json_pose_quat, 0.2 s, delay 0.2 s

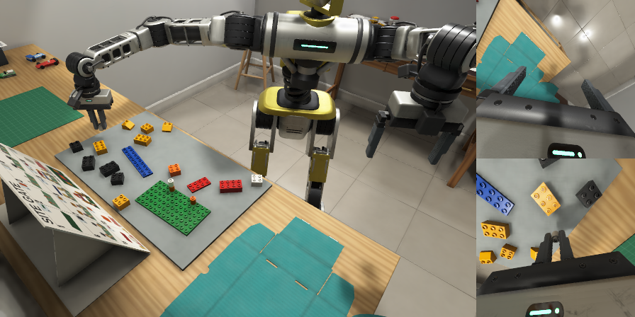R 225 -655 66, 0 0 -100, 22 -97 0, 14. L 499 157 286, 0 0 -100, 0 100 0, 110. Base. Camera 991 -116 661, -75 -7 -66, -13 99 3
{"right": {"position": [0.225, -0.655, 0.066], "rotation": [0.002, 0.994, 0.113, 0.000], "gripper": 0.014}, "left": {"position": [0.499, 0.157, 0.286], "rotation": [0.000, -0.001, 1.000, 0.000], "gripper": 0.110}, "base": [0.000, 0.000, 0.000]}

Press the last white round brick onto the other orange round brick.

{"right": {"position": [0.289, -0.558, 0.085], "rotation": [-0.001, 0.996, 0.089, -0.003], "gripper": 0.000}}
